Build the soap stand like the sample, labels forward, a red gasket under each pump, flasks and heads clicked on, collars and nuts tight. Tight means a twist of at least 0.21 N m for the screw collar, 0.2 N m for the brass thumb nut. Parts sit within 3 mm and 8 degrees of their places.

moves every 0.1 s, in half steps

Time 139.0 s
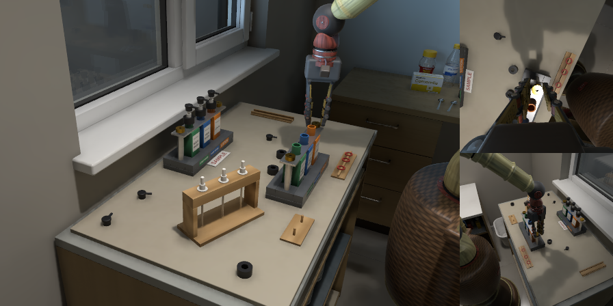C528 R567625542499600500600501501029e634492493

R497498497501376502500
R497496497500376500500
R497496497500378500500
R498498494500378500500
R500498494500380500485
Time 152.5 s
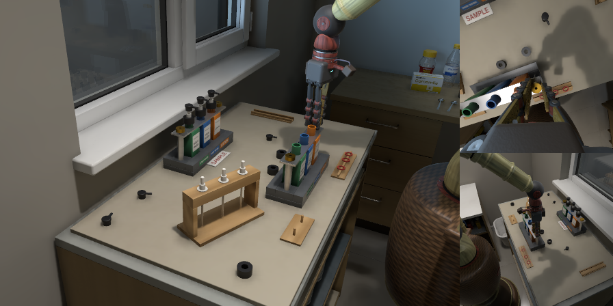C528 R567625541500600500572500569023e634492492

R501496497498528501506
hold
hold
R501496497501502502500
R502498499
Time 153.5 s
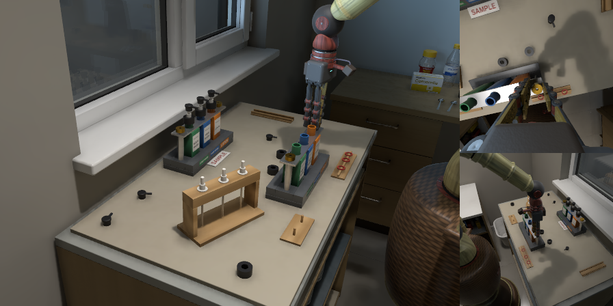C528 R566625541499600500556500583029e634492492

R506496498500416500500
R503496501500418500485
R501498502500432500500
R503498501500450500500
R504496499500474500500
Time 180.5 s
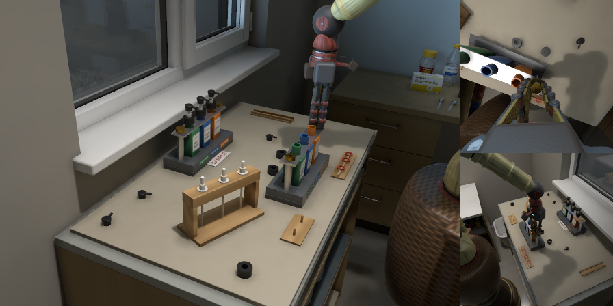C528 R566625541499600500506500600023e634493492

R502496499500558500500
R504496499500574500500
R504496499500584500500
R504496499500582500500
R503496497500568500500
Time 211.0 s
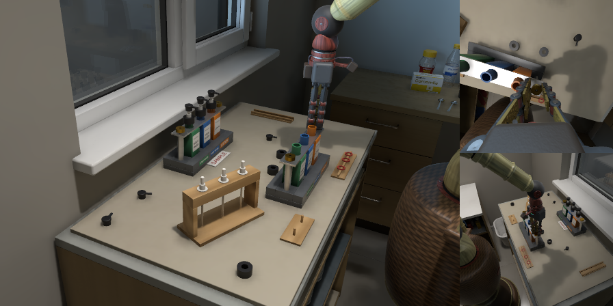C528 R565625540499600500515500599025e634493492

R504496499500562500500
R503496497500576500500
R503496497500570500500
R503496495498552501510
R500496494498530501506
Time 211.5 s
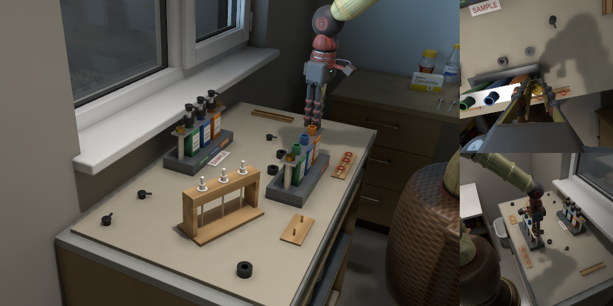C528 R566625541499600500560500580023e634493492

R500496494
hold
hold
hold
R501498497498498501500
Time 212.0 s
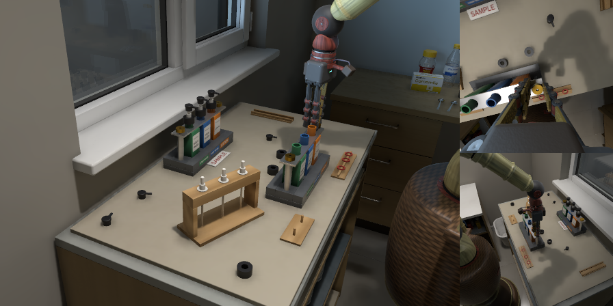C528 R566625541499600500564500577029e634493492

R501498497498484501500
R501498497500466500500
R501498497500442500500
R502496499500426500485
R502496499499432503500
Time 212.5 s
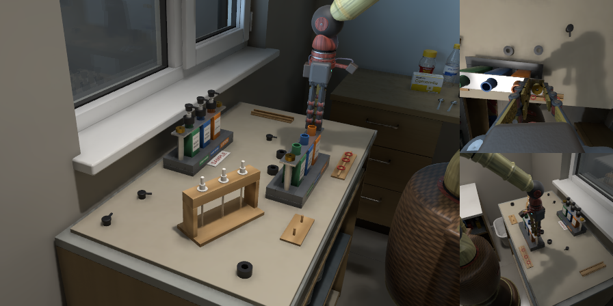C528 R566625540500600500526500597029e634493492

R500496500499448503500
R503498501500472500500
R504498501500488500500
R504498499500498500500
hold
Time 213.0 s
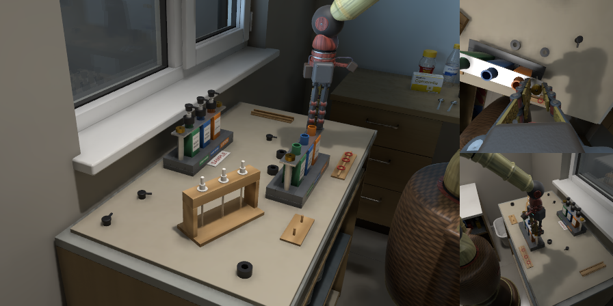C528 R565625540499600500508500600025e634493492

hold
hold
hold
R504496499500516500500
R504496499500536500500
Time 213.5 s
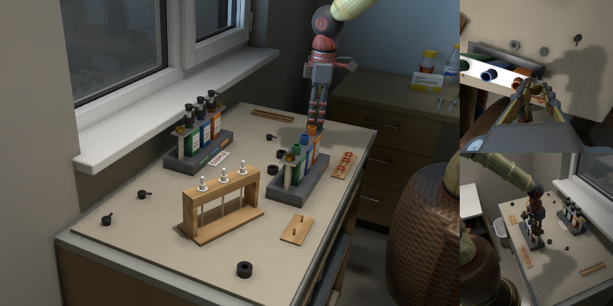C528 R566625540499600500514500599025e634493492

R504496499500560500500
R504496499500574500500
R503496497500570500500
R503496495498552501510
R501496496498528501506
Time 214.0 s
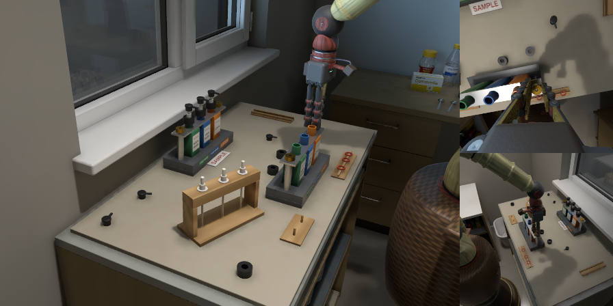C528 R566625541499600500560500580023e634493492

R500496494498512501500
hold
R501496497500500500500
R502498499500486500500
R501498497498468501500
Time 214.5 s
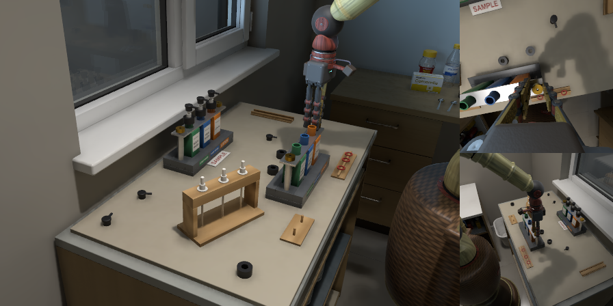C528 R566625540500600501559500581029e634493492

R502498499498444501500
R500496500499430503484
R500496500501436502500
R502496499500452500500
R502496499500474500500
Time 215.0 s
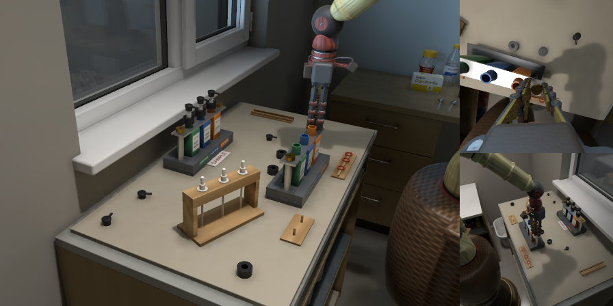C528 R566625540500600500511500599026e634493492

R502496499
hold
hold
hold
hold
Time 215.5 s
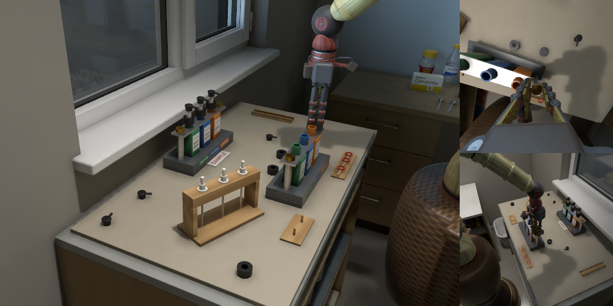C528 R566625540499600500510500600024e634493492

R502496499500518500500
R502496499500536500500
R504496499500560500500
R506496498498574501500
R505496496498568501500
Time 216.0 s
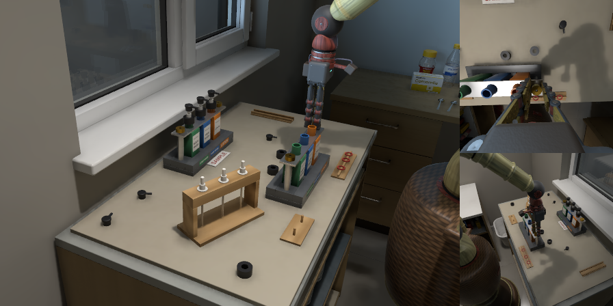C528 R566625541499600500550500587023e634493492

R504496494500552500510
R502496493500528500506
hold
hold
R500496494498504501500
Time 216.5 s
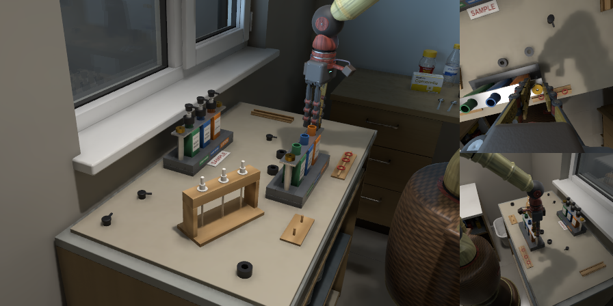C528 R566625541499600501563500578029e634493492

hold
R501498497498500501500
R501498497498484501500
R501498497498466501500
R502498499500444500500
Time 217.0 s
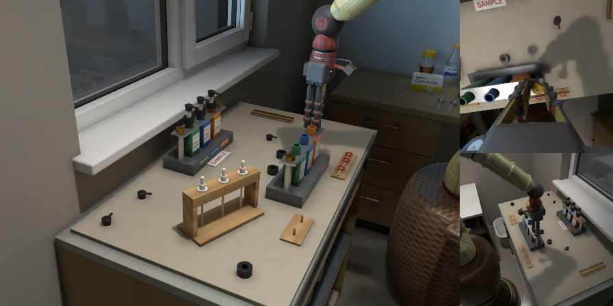C528 R566625540500600500551500586030e634493492

R502498499500430500484
R502498499499434503500
R502496499499450503500
R503496501500472500500
hold
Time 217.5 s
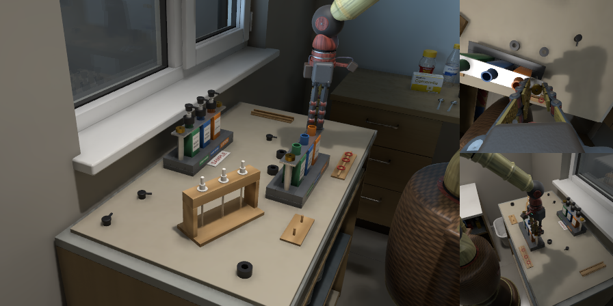C528 R566625540499600500510500600026e634493492

R502498499500498500500
hold
hold
hold
R502498499500518500500
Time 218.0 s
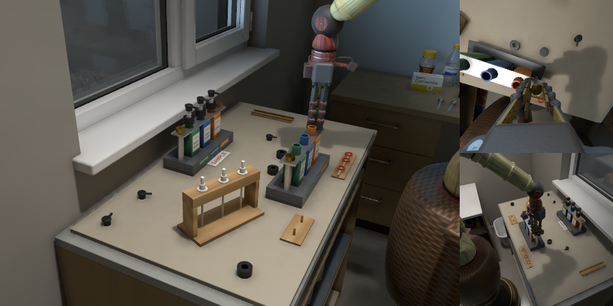C528 R566625540499600500510500599025e634493492

R502498499500536500500
R504498499500560500500
R506498498500574500500
R505498496498568501500
R504496494498550501510
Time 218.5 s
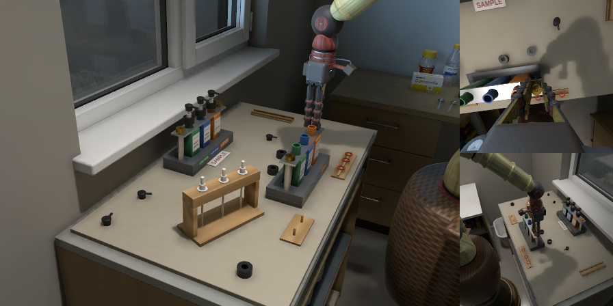C528 R566625541499600500557500582023e634493492

R502496493498528501506
hold
hold
hold
hold
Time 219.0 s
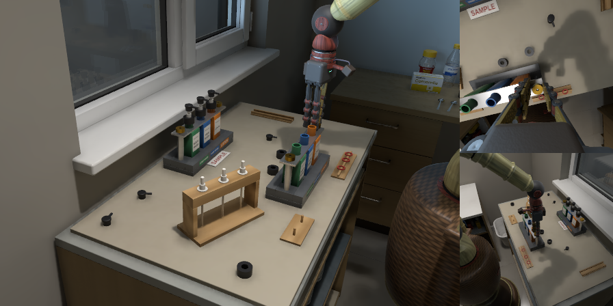C528 R566625541500600500563500577030e634493492

R501498497500500500500
R501498497500486500500
R501498497498466501500
R502498499498442501500
R500498500499428503484
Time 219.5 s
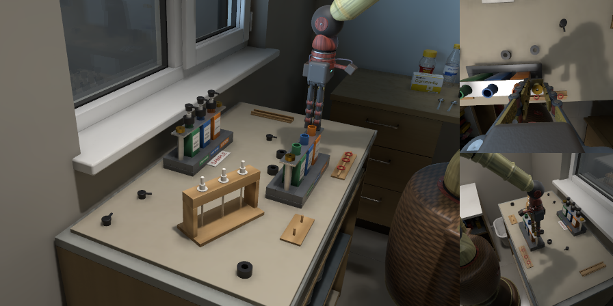C528 R566625540500600500545500589029e634493492

R500496500501434502500
R502496499501450502500
R504496501500472500500
hold
hold
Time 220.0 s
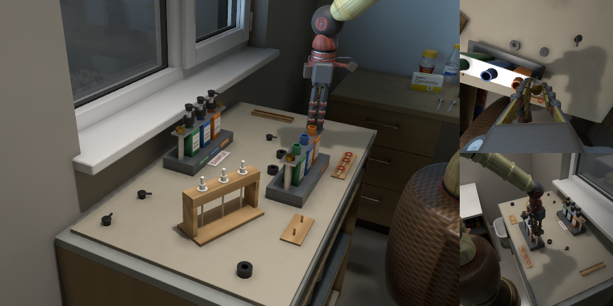C528 R565625540499600500509500600025e634493492

hold
hold
R504496499500516500500
R504496499500536500500
R502496499500558500500
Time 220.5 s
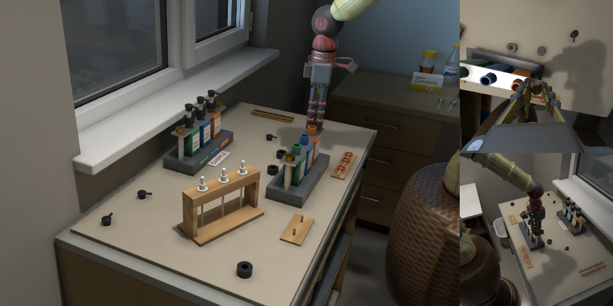C528 R566625541499600500524500597025e634493492

R501496497500572500500
R503496497500566500500
R503496495498550501510
R502496493498526501506
hold
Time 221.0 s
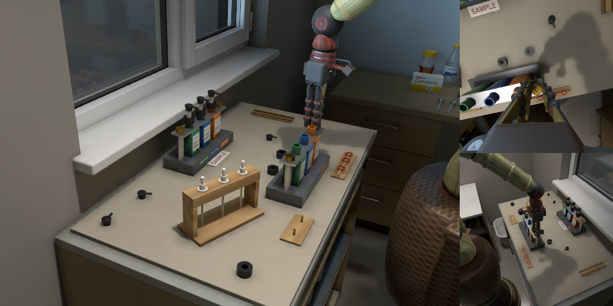C528 R566625541500600501561500579023e634493492

hold
hold
hold
R502498499498500501500
R501498497498486501500
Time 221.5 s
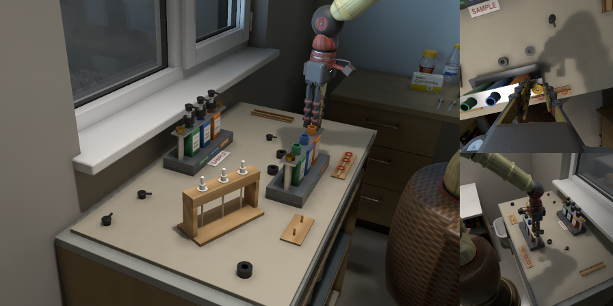C528 R566625540500600500561500579029e634493492

R501498497500468500500
R502498499501444502500
R500496500499430503484
R500496500498436501500
R502498499500452500500
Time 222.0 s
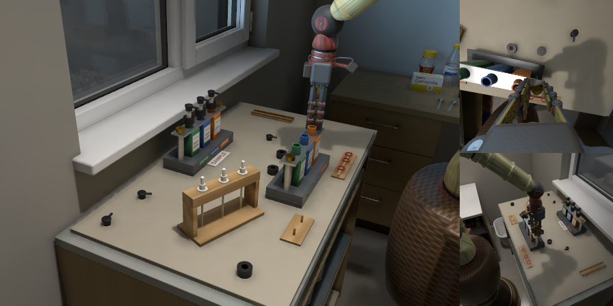C528 R565625540499600500517500598029e634493492

R502498499500474500500
R504496501501490502500
Re492496507
R504496499500500500500
hold
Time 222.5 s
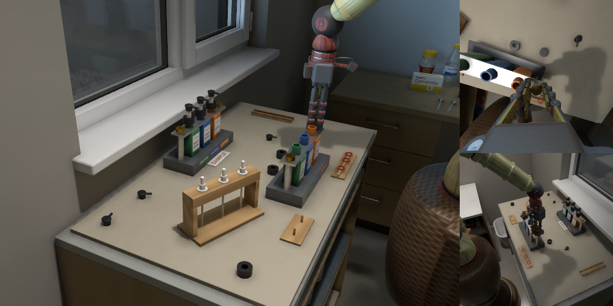C528 R565625540499600500509500600025e634492492

hold
R504496499500500500510
R504496499500500500504
hold
hold
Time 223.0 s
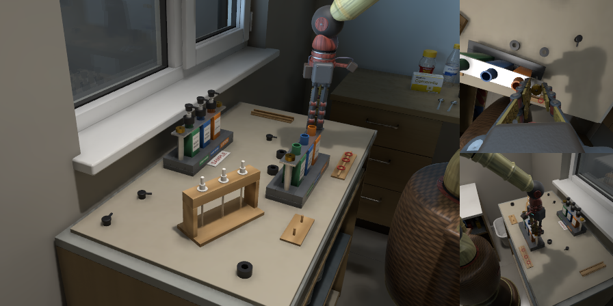C528 R566625540499600500509500600027e634492492

hold
hold
R503496501500512500500
R503496501500532500500
R505496503500558500500
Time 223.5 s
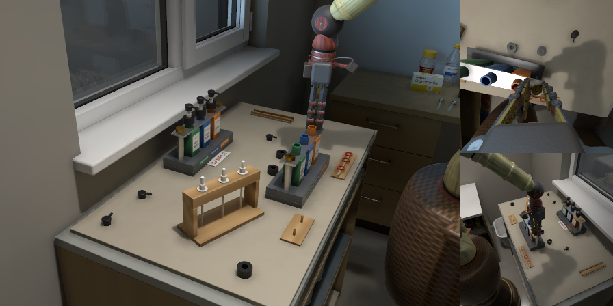C528 R566625540499600500519500598029e634492492

R506496504500582500500
R508496504501598502500
R508496504501604502500
R509496501500606500500
R508496499500606500500
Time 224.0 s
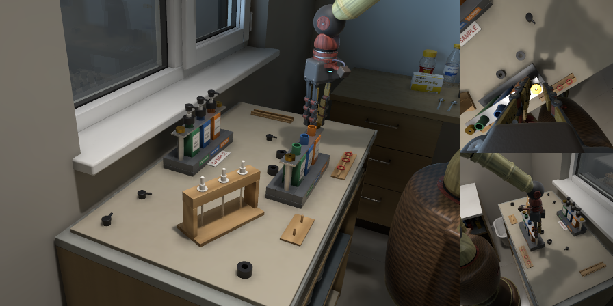C528 R567625541499600500590500544029e634492492

R507498496500596500485
R508498491500576500500
R506496492500548500500
hold
hold
